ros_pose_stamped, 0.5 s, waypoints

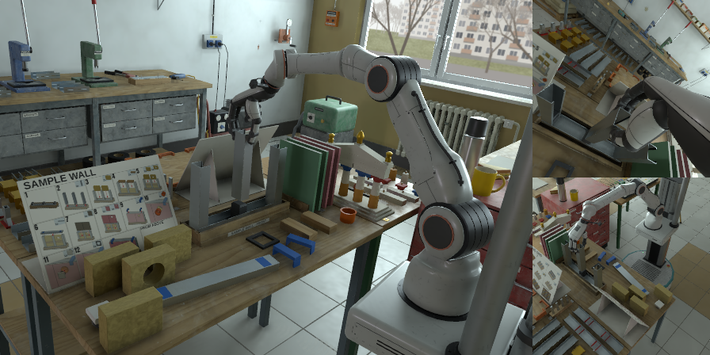R 817 -176 325, 0 0 -100, 100 -9 0, 43, tips 21 33 176, 34 97 178, 9 97 178, -15 61 79, -31 60 72. Base. Camera -141 936 759, 56 -74 -36, -77 -63 9
pose: {position: {x: 0.8173, y: -0.1760, z: 0.3249}, orientation: {x: -0.738, y: -0.675, z: 0.002, w: 0.000}}
gripper: {position: 0.0426}
thumb: {thumb_x: 0.0211, thumb_y: 0.0329, thumb_z: 0.1761}
index: {index_x: 0.0337, index_y: 0.0966, index_z: 0.1779}
middle: {middle_x: 0.0087, middle_y: 0.0968, middle_z: 0.1778}
ring: {ring_x: -0.0148, ring_y: 0.0610, ring_z: 0.0794}
little: {little_x: -0.0314, little_y: 0.0598, little_z: 0.0721}
base: {forward: 0.0000, left: 0.0000, turn_left: 0.000}

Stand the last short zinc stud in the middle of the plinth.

pose: {position: {x: 0.8177, y: -0.1757, z: 0.2992}, orientation: {x: -0.743, y: -0.670, z: 0.002, w: 0.001}}
gripper: {position: 0.0284}
thumb: {thumb_x: 0.0244, thumb_y: 0.0694, thumb_z: 0.1651}
index: {index_x: 0.0315, index_y: 0.0781, index_z: 0.1729}
middle: {middle_x: 0.0081, middle_y: 0.0792, middle_z: 0.1707}
ring: {ring_x: -0.0151, ring_y: 0.0615, ring_z: 0.0790}
little: {little_x: -0.0307, little_y: 0.0597, little_z: 0.0721}
